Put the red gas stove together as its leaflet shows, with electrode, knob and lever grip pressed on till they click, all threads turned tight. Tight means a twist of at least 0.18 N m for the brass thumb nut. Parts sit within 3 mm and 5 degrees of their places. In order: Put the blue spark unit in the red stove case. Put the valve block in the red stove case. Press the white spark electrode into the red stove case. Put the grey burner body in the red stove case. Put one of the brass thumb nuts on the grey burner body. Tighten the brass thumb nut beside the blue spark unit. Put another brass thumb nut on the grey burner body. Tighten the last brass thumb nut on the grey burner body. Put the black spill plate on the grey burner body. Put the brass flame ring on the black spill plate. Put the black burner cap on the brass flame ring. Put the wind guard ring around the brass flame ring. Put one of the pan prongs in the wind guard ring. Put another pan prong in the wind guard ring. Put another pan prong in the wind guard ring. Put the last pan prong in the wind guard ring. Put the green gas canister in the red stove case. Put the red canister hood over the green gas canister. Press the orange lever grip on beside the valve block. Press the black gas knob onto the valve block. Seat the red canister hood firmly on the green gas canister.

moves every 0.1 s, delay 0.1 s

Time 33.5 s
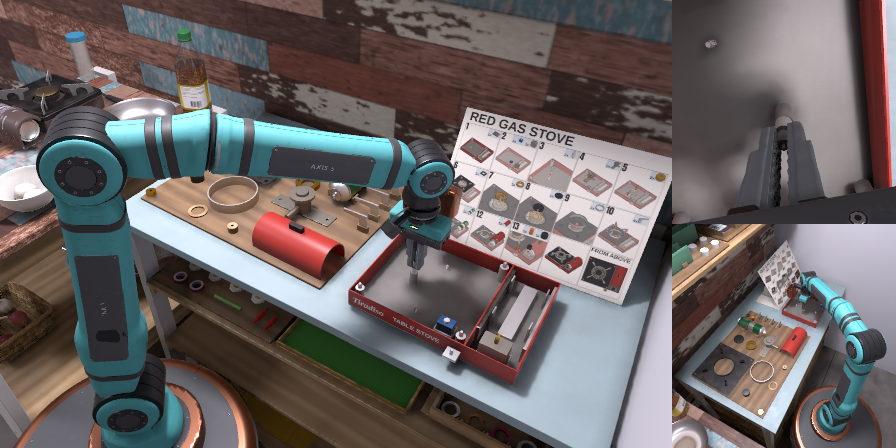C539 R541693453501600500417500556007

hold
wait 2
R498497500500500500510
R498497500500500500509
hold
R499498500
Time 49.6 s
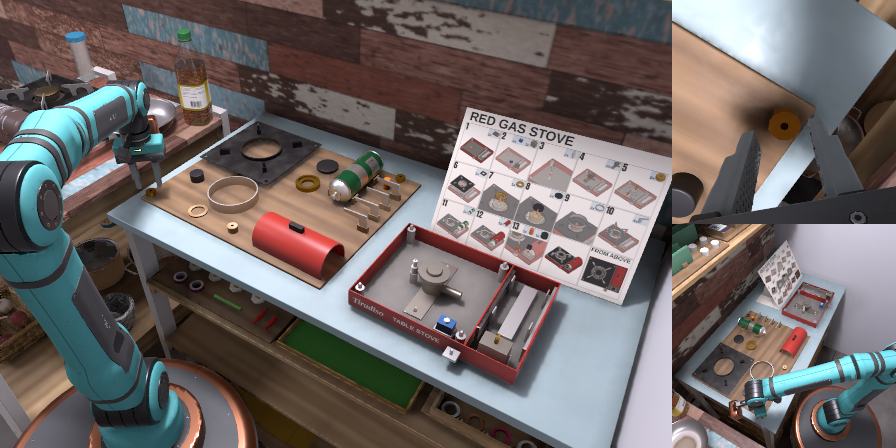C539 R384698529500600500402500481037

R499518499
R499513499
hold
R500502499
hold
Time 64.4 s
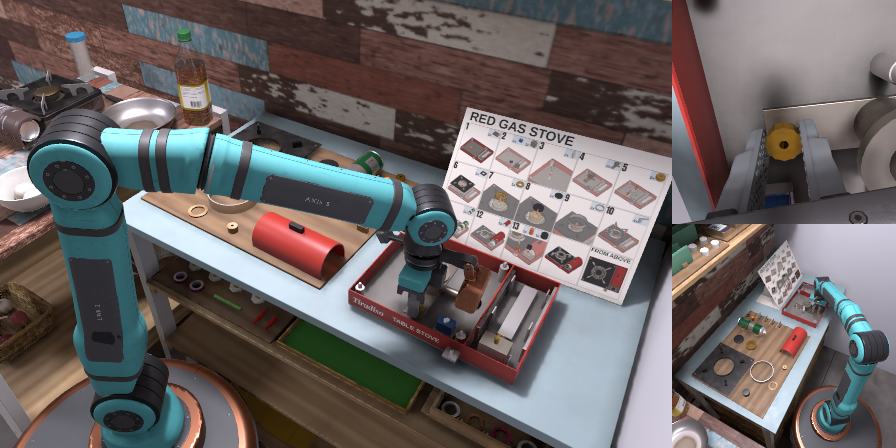C539 R540702432500600501554500584024

R499499500499574500500
R499499500500573500500
R499499500500573500500
R499499500500573500500
R499499500500573500500
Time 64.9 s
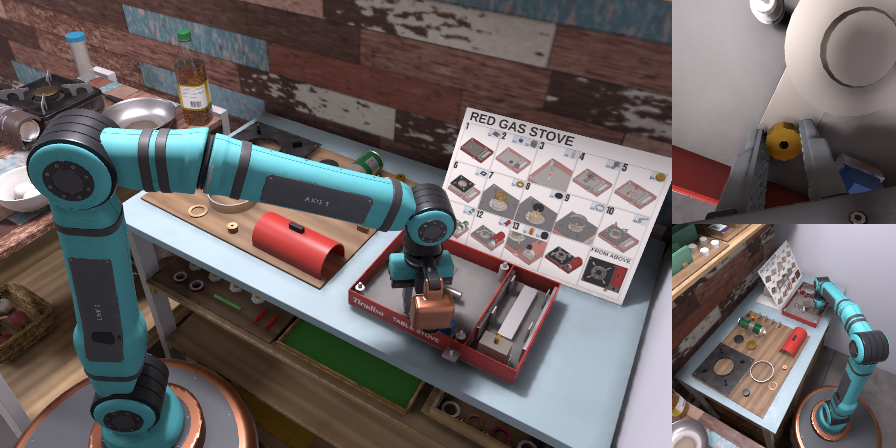C539 R540702432500600500600500499024

R499499500500572500500
R499499500500555500500
R499499500500532500510
R499499500500496500509
R499498500500465500500
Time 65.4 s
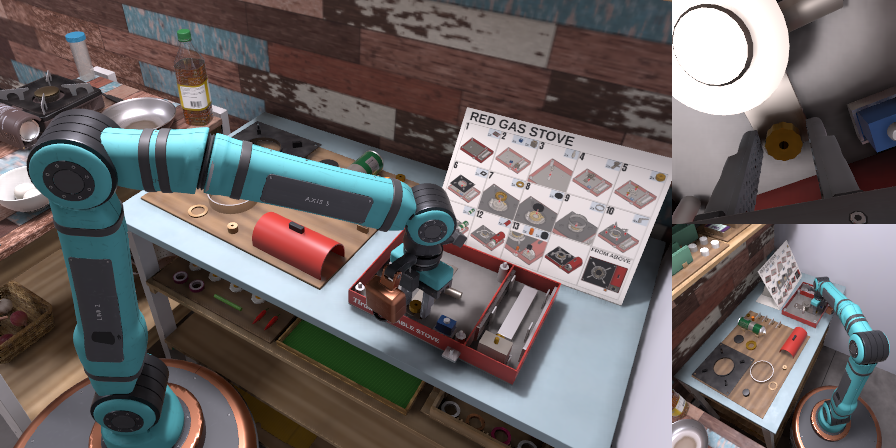C539 R540702432500600500571500430034

R498498500500442500500
R498498500500432500500
R498499500500428500500
R499499500500427500500
R499499500500427500500
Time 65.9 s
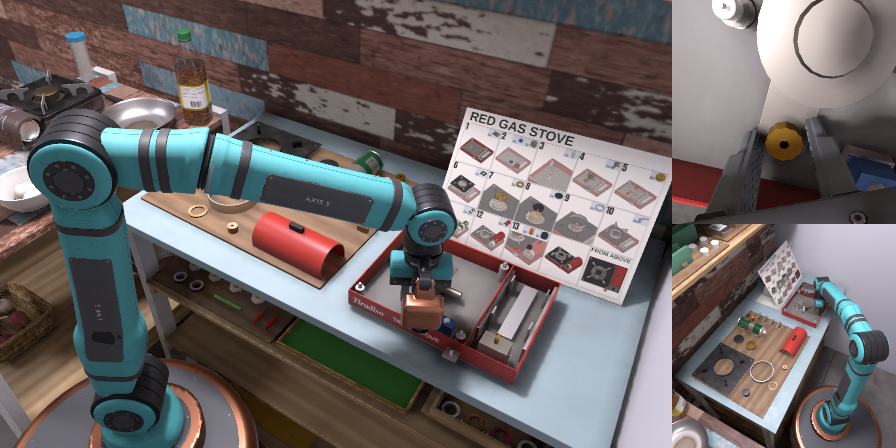C539 R540702432500600500600500502033

R499498500500427500500
R499498500500427500500
R499498500500427499500
R499499500500427499500
R498499500500427500500
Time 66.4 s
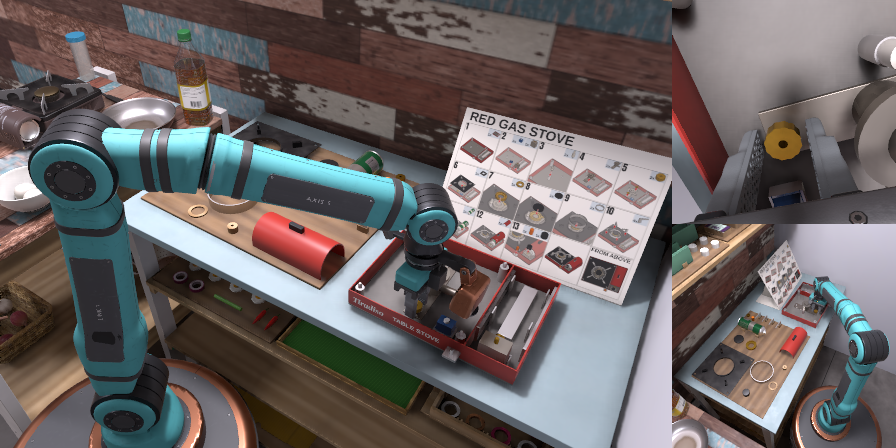C539 R540702432500600500551500586033

R498499500500427500500
R499499500500427500500
R499498499501427500500
R499498499501427500500
R499498500500427500500
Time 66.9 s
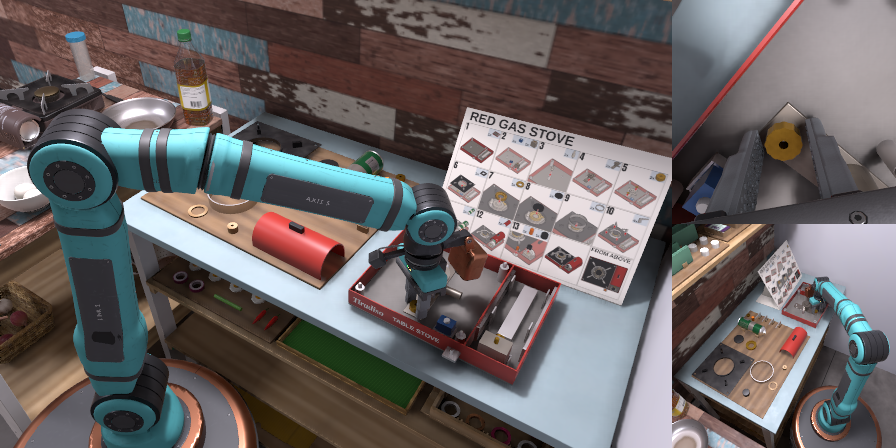C539 R540702432500600500455500589033

R499499500500427500500
R499499500500427500500
R499499500500427500500
R499499500500427500500
R498498500500427500500
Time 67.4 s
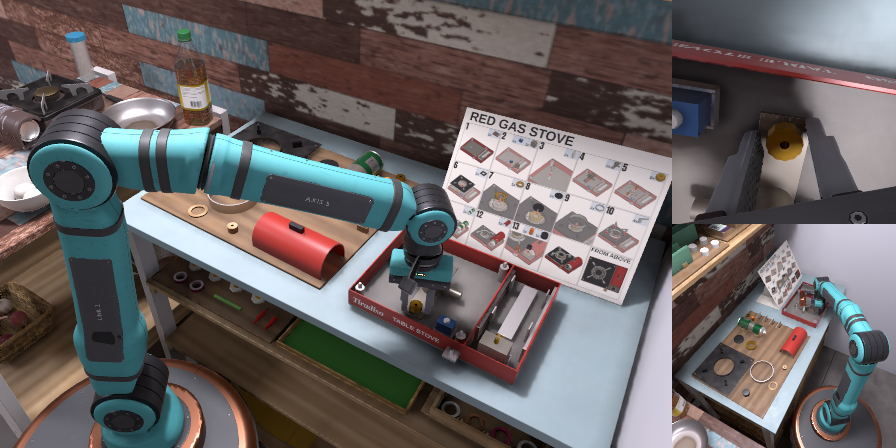C539 R540702432500600500400500509033

R498498500500427500500
R499498500500427500500
R499499500500441500500
R499499500500463500500
hold
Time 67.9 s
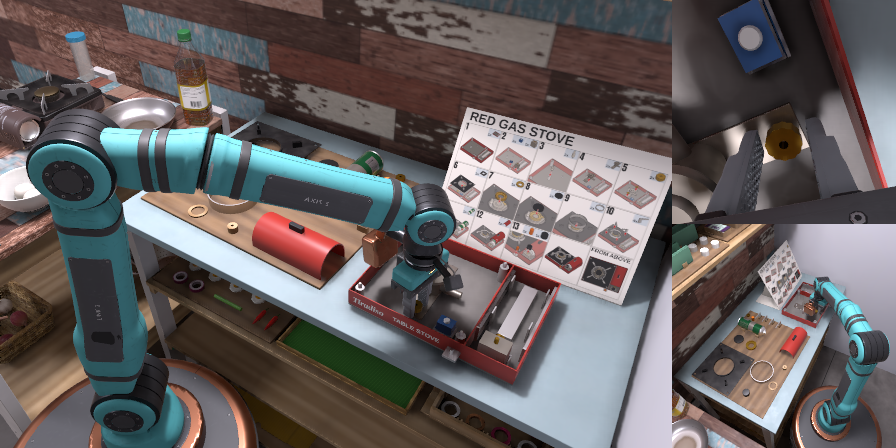C539 R540702432500600500430500429033

R499498500500494500500
hold
hold
R499499500500504500487
R499499500500523500500
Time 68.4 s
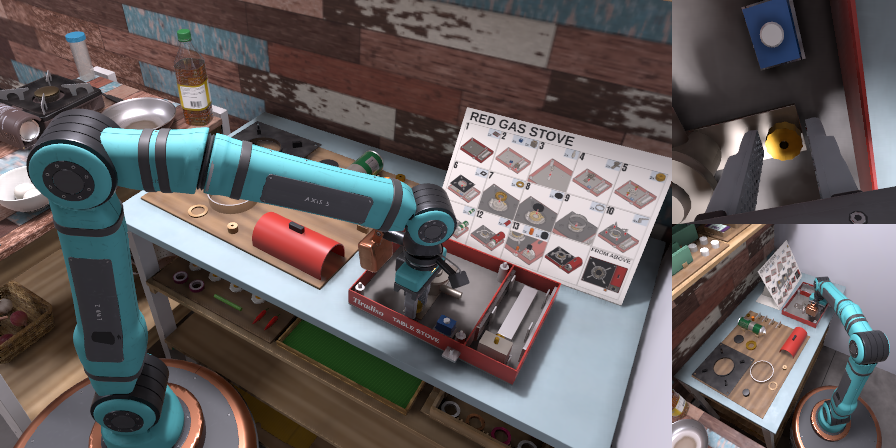C539 R540702432500600500442500419033

R498499500500544500500
R498499500500561500500
R498499500500569500500
R499499500500572500496
R499499500500573500500
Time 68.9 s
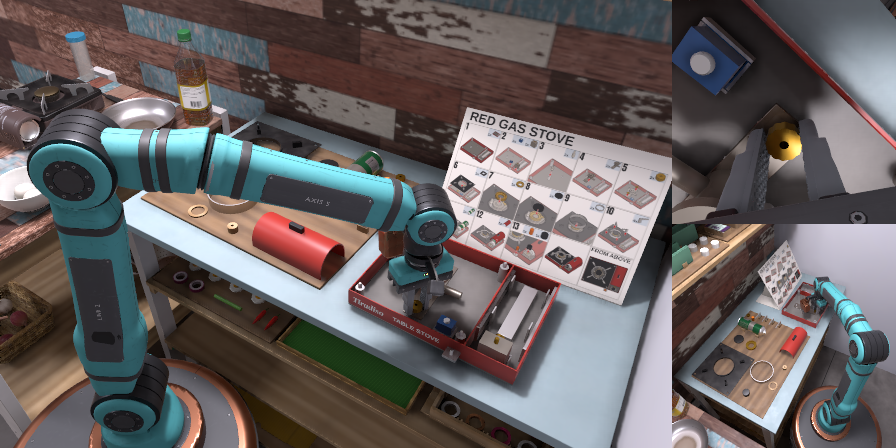C539 R540702432500600500404500472024

R499499500500573500500
R499499500500573500500
R499499500500573499500
R499499500500573499500
R499499500500573499500
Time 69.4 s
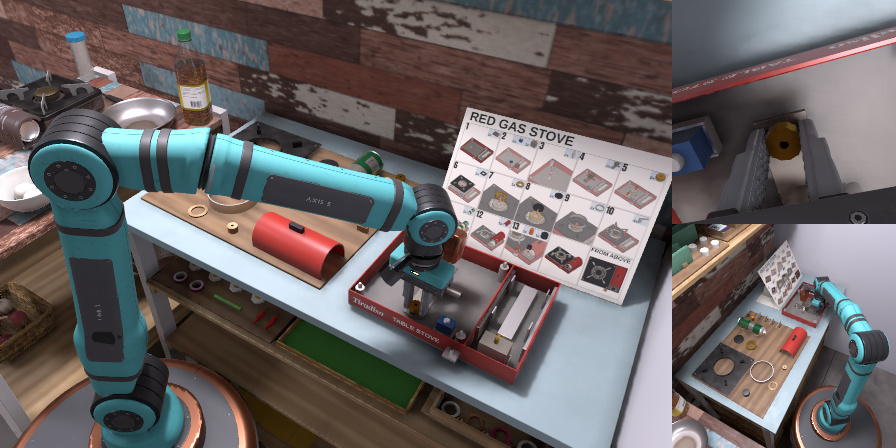C539 R540702432500600500425500567023

R499499500500573500500
R499499500500573500500
R499499500500573500500
R499499500499573500500
R499499500499573500500
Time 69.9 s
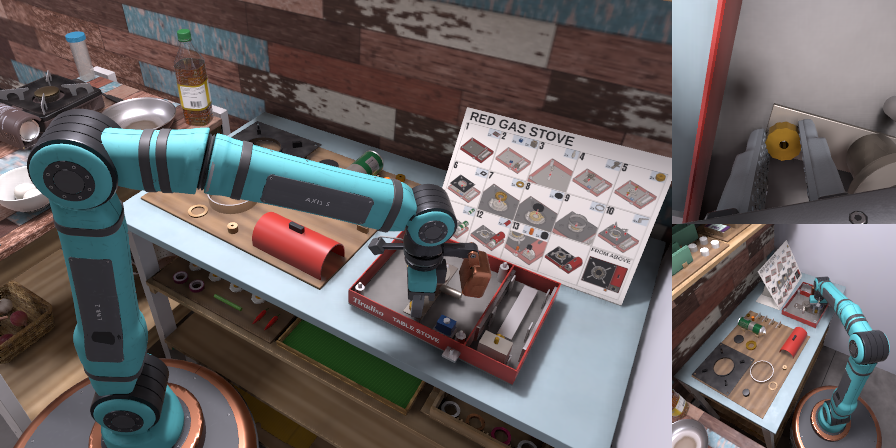C539 R540702432500600501517499599023

R499499500499573500500
R499499500500573500500
R499499500500573500500
R499499500500573500500
R499499500500573500500
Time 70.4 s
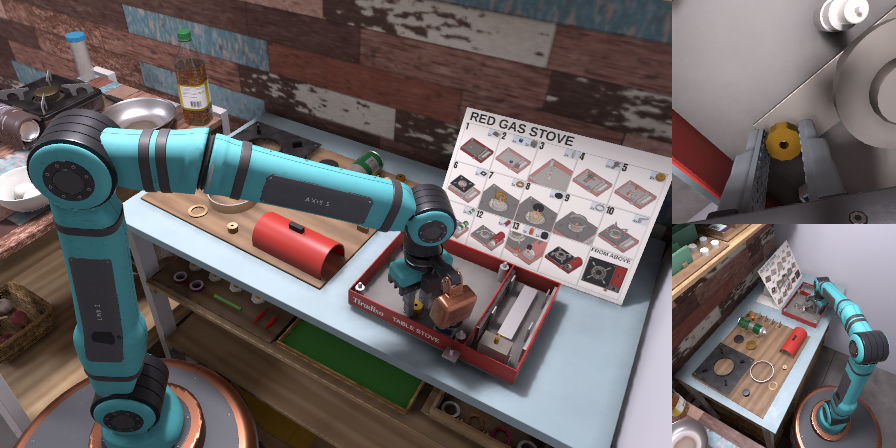C539 R540702432500600500592500538023

R499499500500573500500
R499499500500574500500
R499499500500572500500
R499499500500555500500
R499499500500532500510
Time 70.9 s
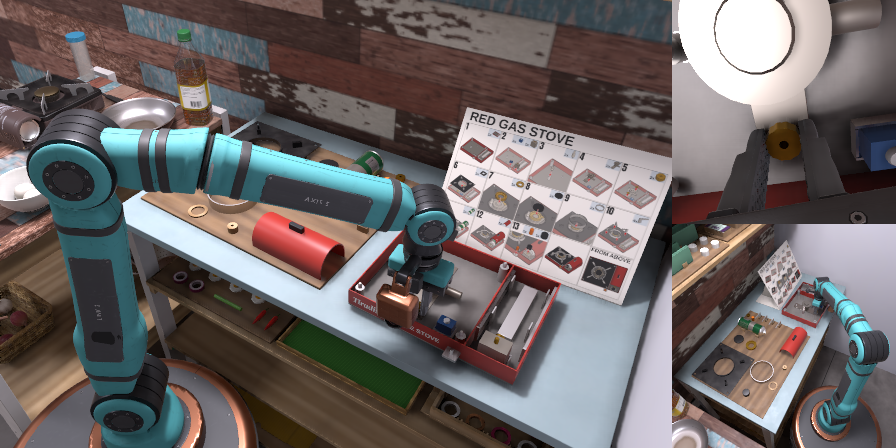C539 R540702432500600500582500443023

R499499500500496500500
R499499500500465500500
R498499500500442500500
R498498500500432500500
R498498500500428500500
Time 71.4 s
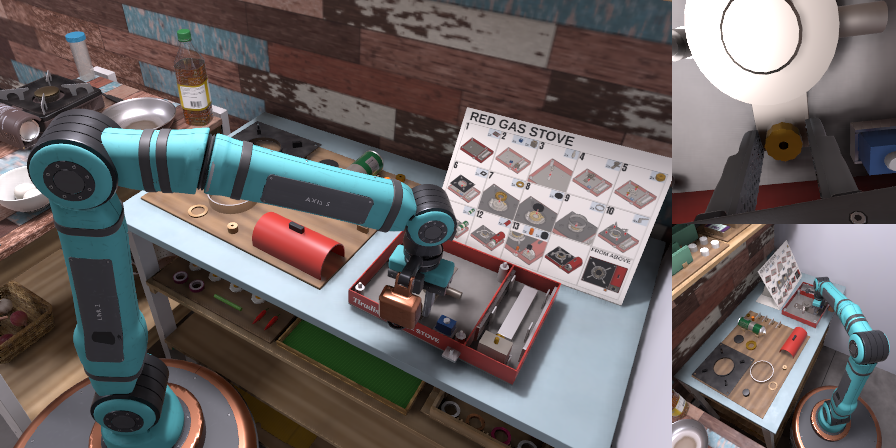C539 R540702432500600500593500463033

R499498500500428500500
R499499500500427500500
R499499500500427500500
R499499500500427499500
R499499500500427499500
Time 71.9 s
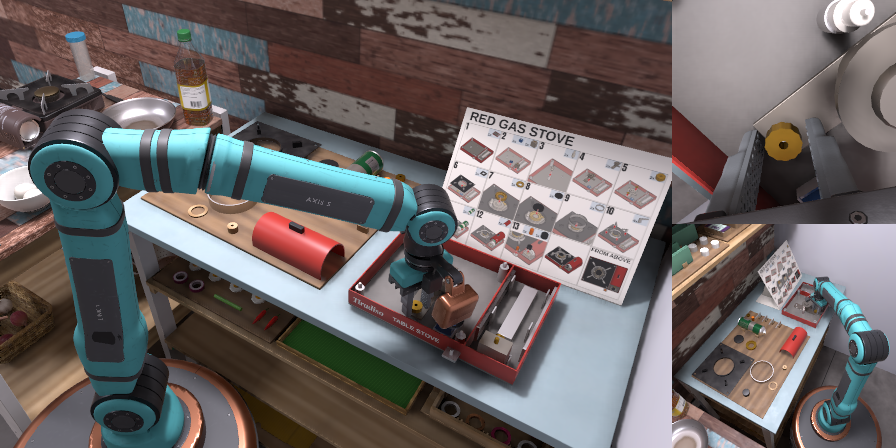C539 R540702432499600500581500558033

R498498500500427499500
R498498500500427500500
R499498500500427500500
R499499500500427500500
R499499500500427500500
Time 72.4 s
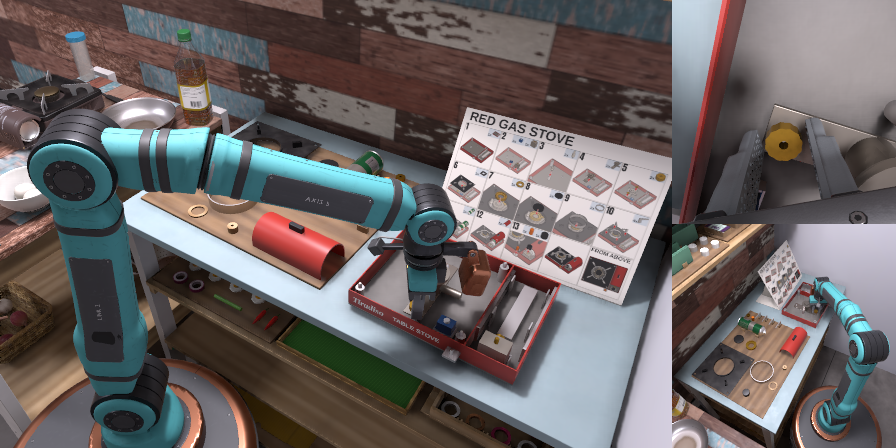C539 R540702432500600500494500600033

R499499500500427500500
R499498500500427500500
R499498500501427500500
R499498500501427500500
R499499500500427500500
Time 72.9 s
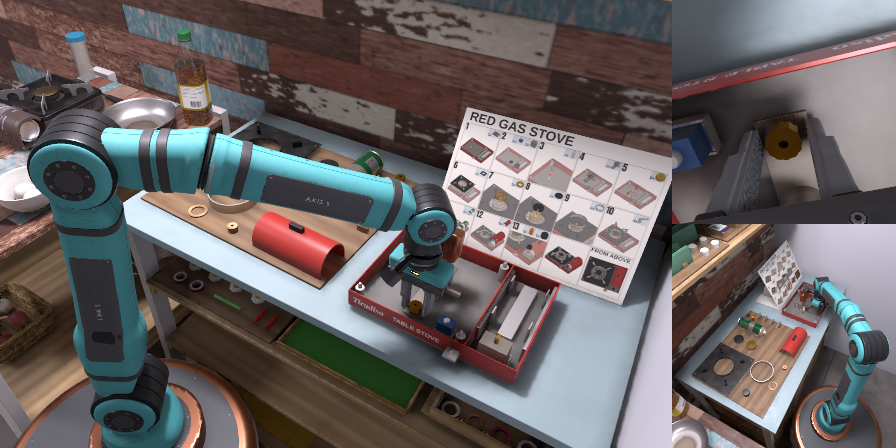C539 R540702432500600500412500547033

R499499500500427500500
R498499500500427500500
R498499500500427500500
R499498500500427500500
R499498500500441500500
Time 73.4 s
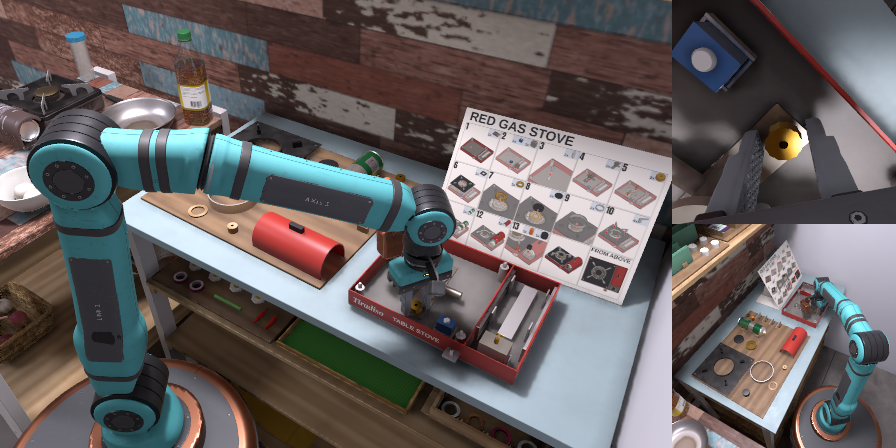C539 R540702432500600500413500451033

R499498500500463500500
hold
R499499500500494500500
hold
hold
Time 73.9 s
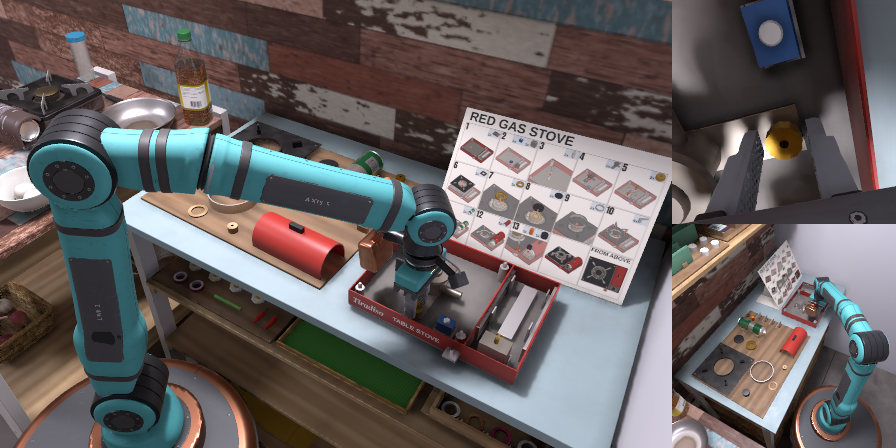C539 R540702432500600500441500419033

R499499500500504500487
R499499499500522500500
R499499499500544500500
R499499499500561500500
R499499500500569500496
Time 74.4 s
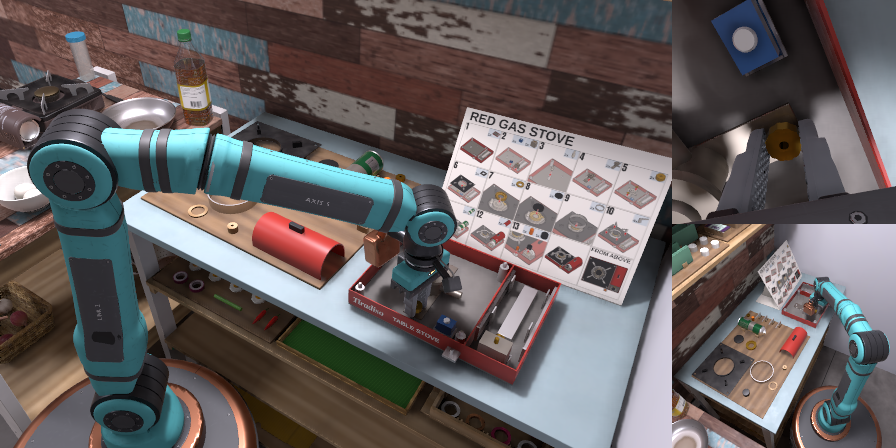C539 R540702432500600500422500438023

R499499500500572500500
R499499500500573500500
R499499500500573500500
R499499500500573500500
R499499500500573500500
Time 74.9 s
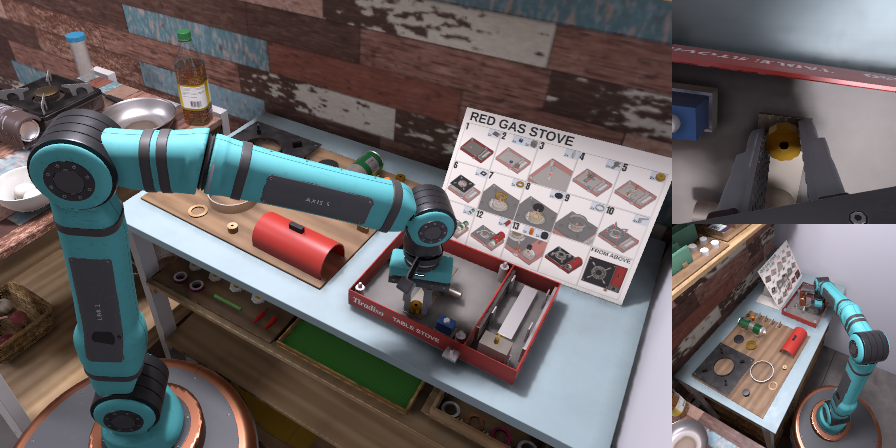C539 R540702432500600500405500532023

R499499500500573500500
R499499500500573500500
R499499499500573500500
R499499499500573500500
R499499499500573500500
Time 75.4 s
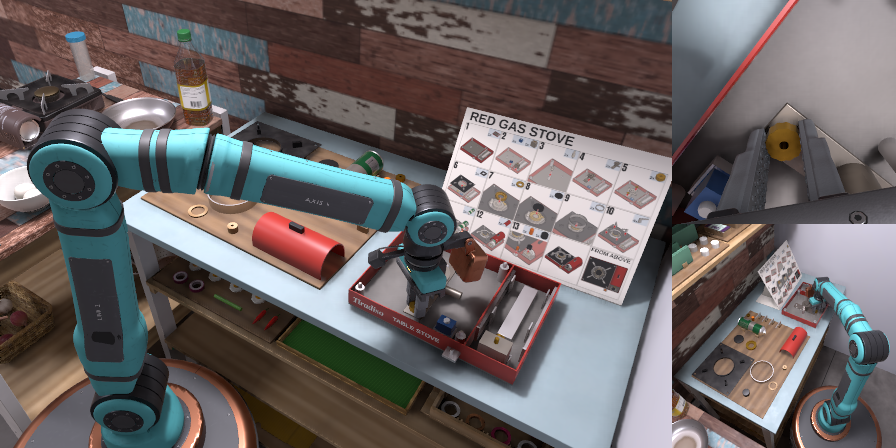C539 R540702432500600500477500597023

R499499500500573500500
R499499500500573500500
R499499500500573500500
R499499500500573500500
R499499500500573500500
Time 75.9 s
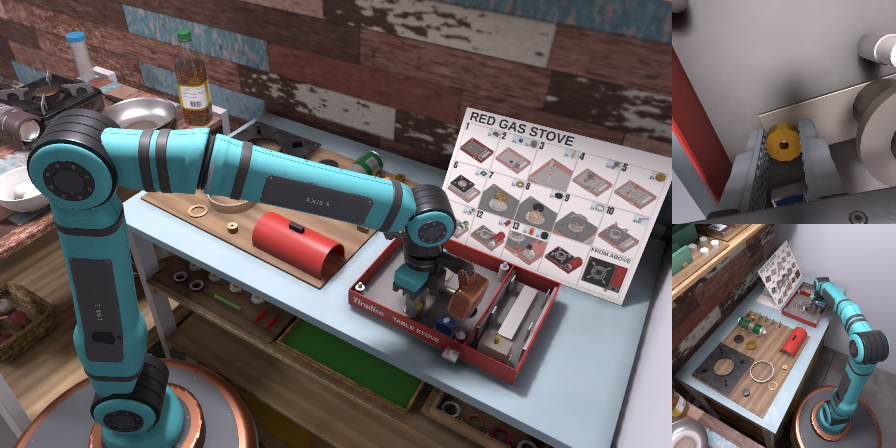C539 R540702432500600500570500572023

R499499499500574500500
R499499499500574500500
R499499499500573500500
R499499499500573500500
R499499500500572500500
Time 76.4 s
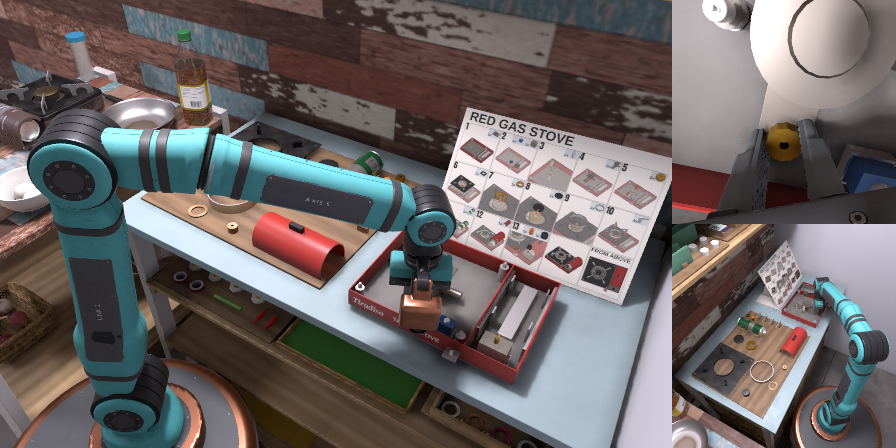C539 R540702432500600500598500478023

R499499500500555500500
R499499500500532500510
R499499500500496500500
R499499499500465500500
R499498500500442500500
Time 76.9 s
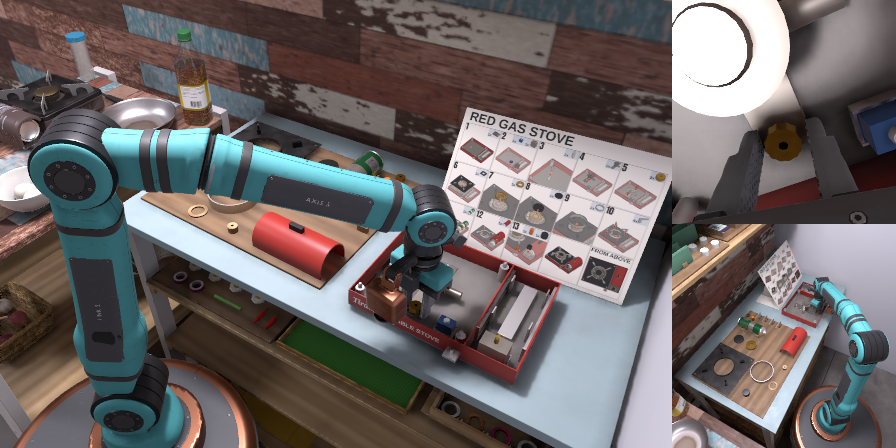C539 R540703432500600500576500435033

R498498500500432500500
R498498500500428500500
R498499500500427500500
R499499500500427500500
R499499500500427500500
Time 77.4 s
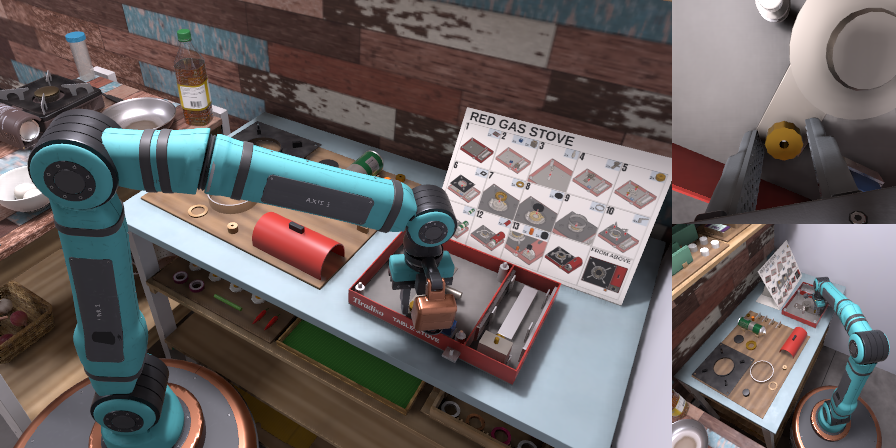C539 R540702431500600500598500522033

R499498500500427499500
R499498500500427499500
R499498500500427500500
R499499500500427500500
R499499500500427500500
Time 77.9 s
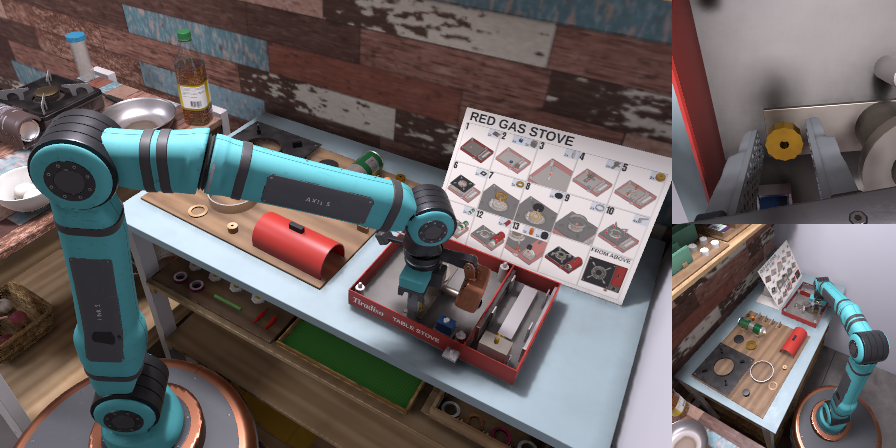C539 R540702432500600500533500594033

R498499500501427500500
R498498500501427500500
R499498500500427500500
R499498500500427500500
R499499500500427500500
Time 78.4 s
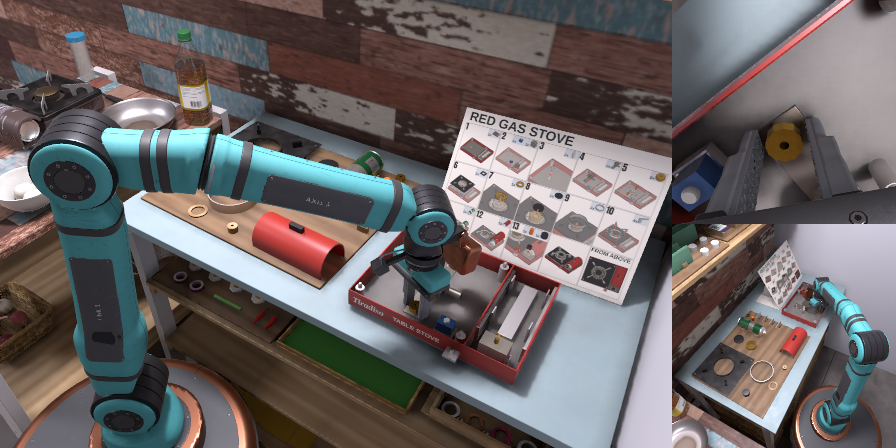C539 R540702432500600500438500578033

R499499500500427500500
R499499500500427500500
R499498500500427500500
R499498500500427500500
R499499500500427500500
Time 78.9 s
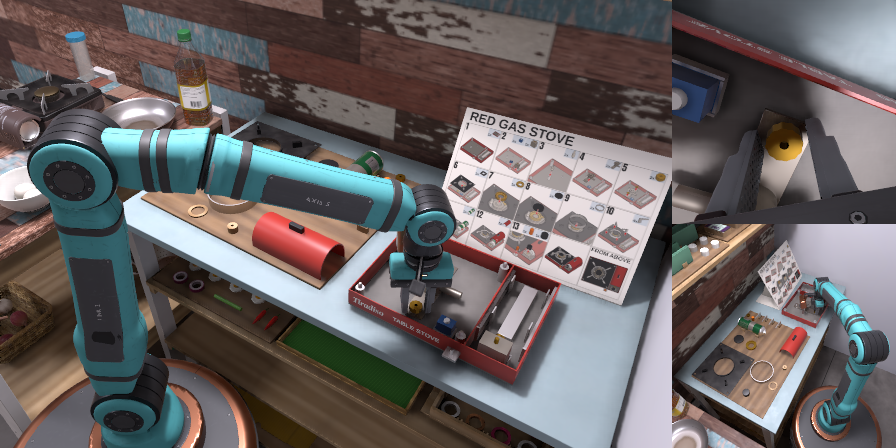C539 R540702432500600500401500489033

R499499500500427500500
R499499500500441500500
R499498500500463500500
hold
hold
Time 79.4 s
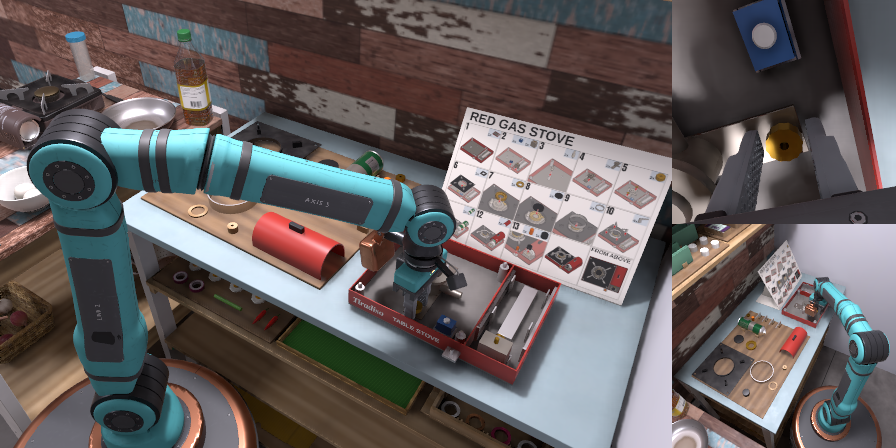C539 R540702432500600500439500421033

R498499500
hold
R498499500500500500487
R499499500500514500500
R499498500500535500500
R499499500500555500500
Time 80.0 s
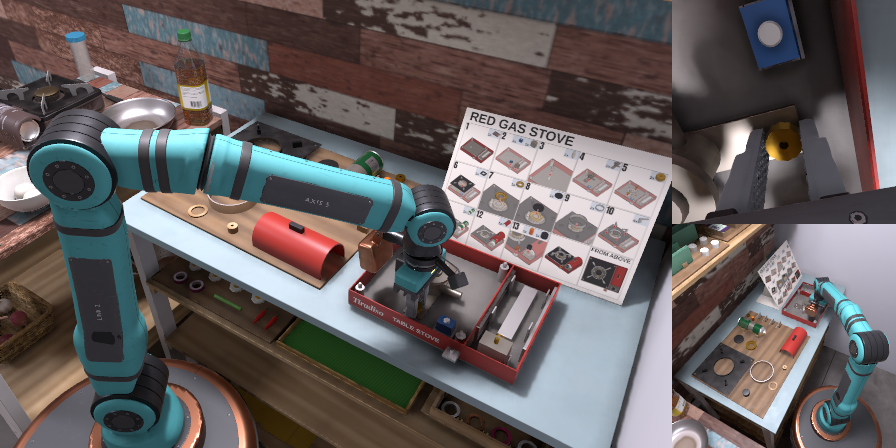C539 R540702432500600500439500421024

R499499500500567500500
R499499500500571500496
R499499500500573500500
R499499500500573500500
R499499500500573500500
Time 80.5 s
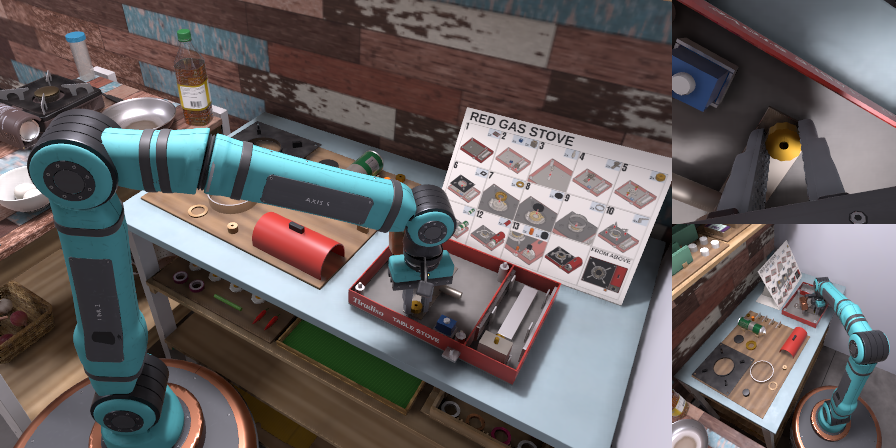C539 R540703432500600500400500494023

R499499500500573500500
R499499500500573500500
R499499500500573500500
R499499500500573500500
R499499500500573500500
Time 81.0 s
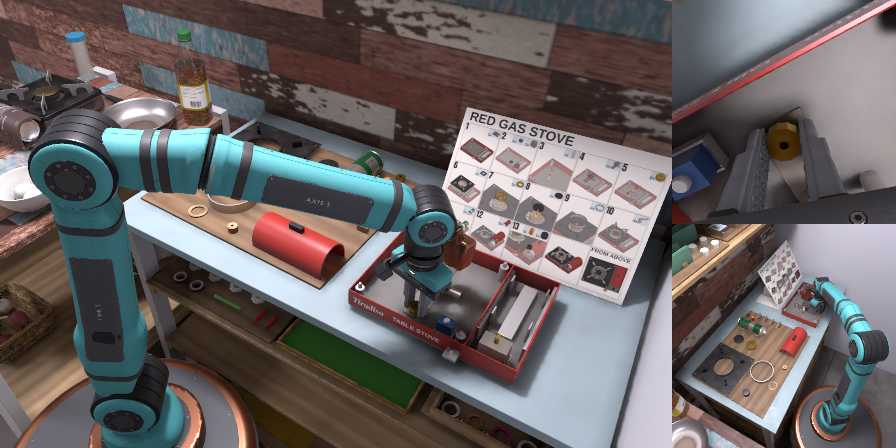C539 R540703432500600500434500575023

R499499500500573500500
R499499500500573500500
R499499500500573500500
R499499500500573500500
R499499500500573500500
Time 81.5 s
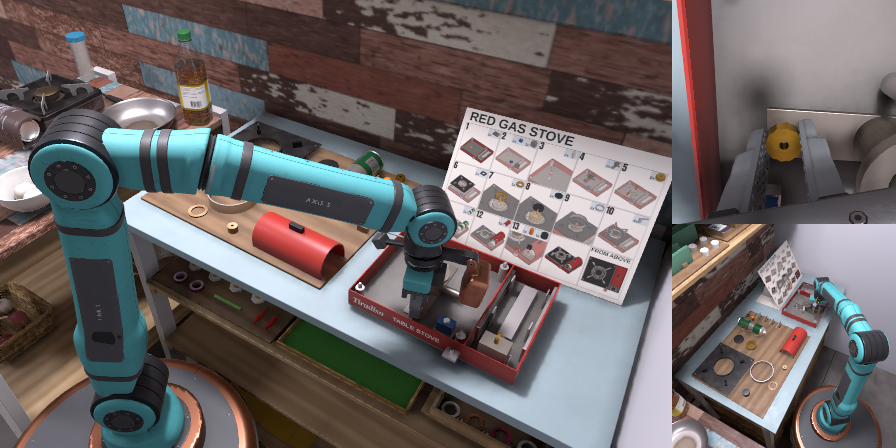C539 R540703432500600500538500593023

R499499500500573500500
R499499500500574500500
R499499500500574500500
R499499500500573500500
R499499500500573500500
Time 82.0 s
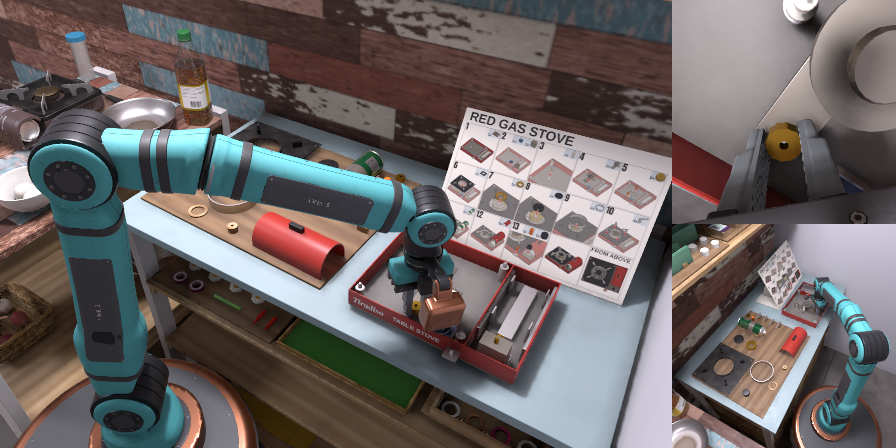C539 R540703432500600500599500516023

R499499500500573500500
R499499500500563500500
R499499500500542500500
R499499500500511500510
R499499500500478500500
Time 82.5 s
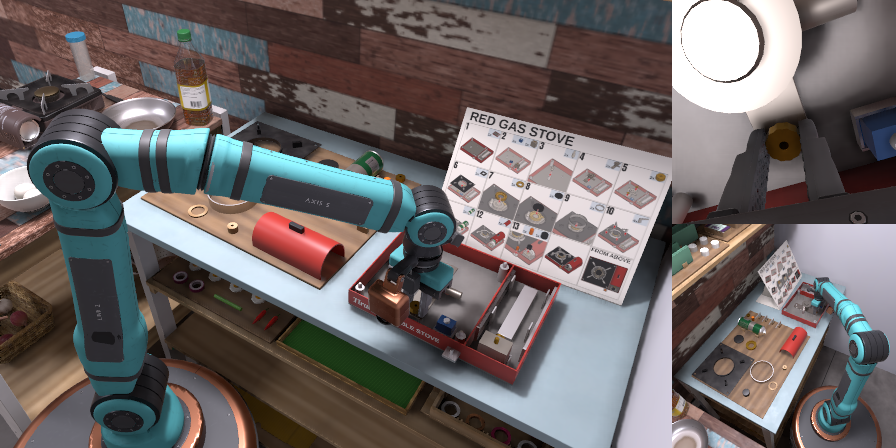C539 R540703432500600500574500433023

R499499500500452500500
R498498500500438500500
R498498500500432500500
R499498500500430500500
R499499500500429500500
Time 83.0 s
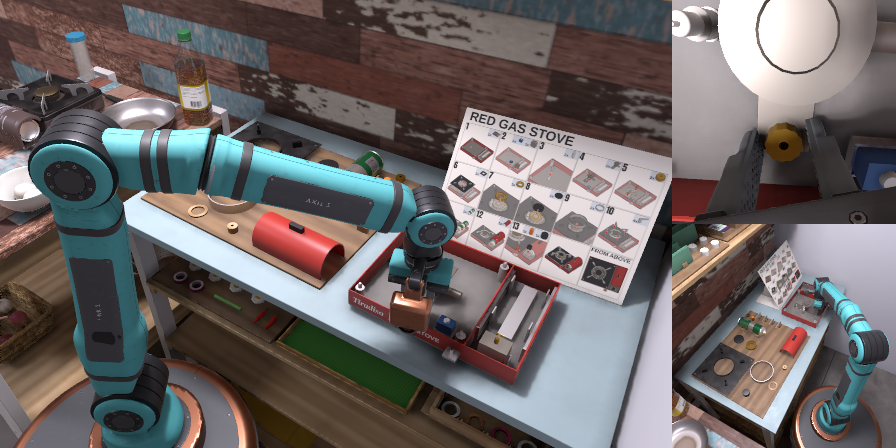C539 R540703432500600500598500481033

R499499500500429499500
R498499500500430499500
R498498500500430499500
R499498500500430500500
R499498500500429500500
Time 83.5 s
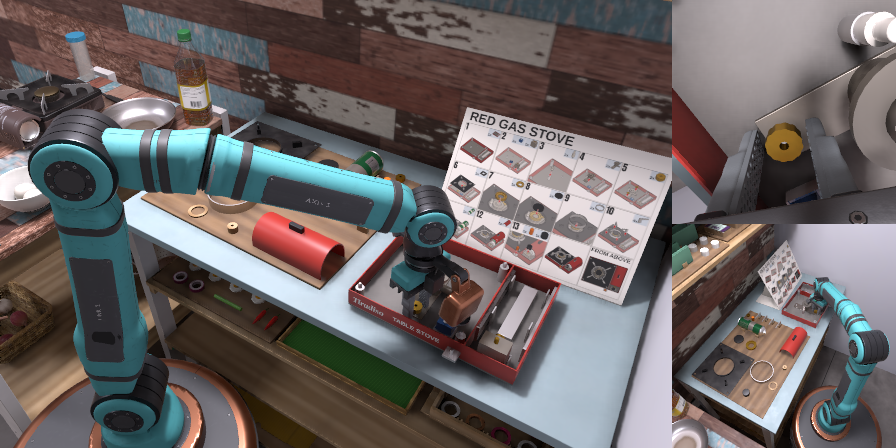C539 R540703432500600500571500571033

R499499500500429500500
R499499500500430499500
R499499500500440499500
R499498500500460500500
hold
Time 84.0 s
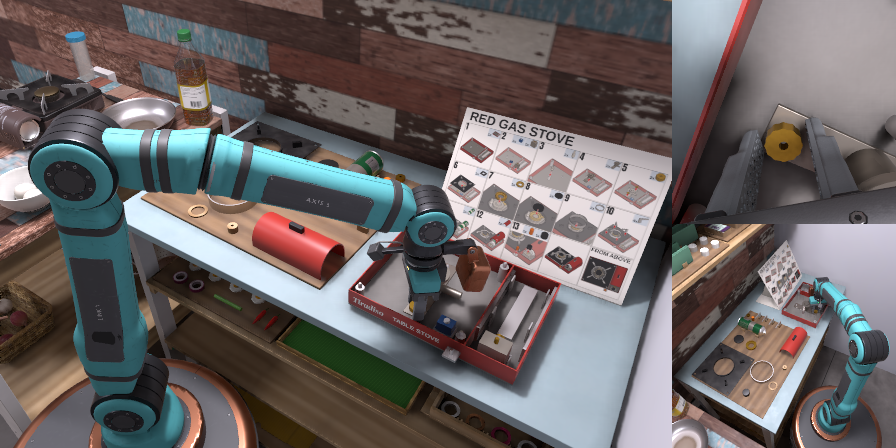C539 R540703432500600500483500599033

hold
hold
hold
hold
R498499500500519500487
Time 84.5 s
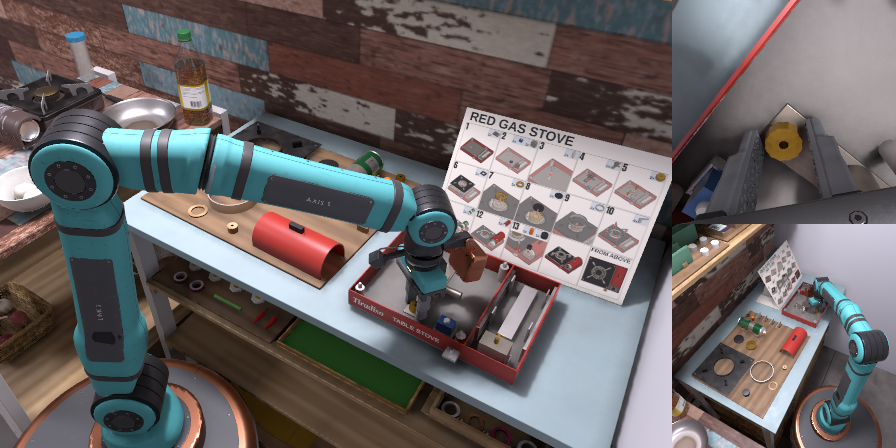C539 R540703432500600500466500594033

R498499500500538500500
R498499500500553499500
R498500500500559499500
R498500500500561500500
R498500500500559500495
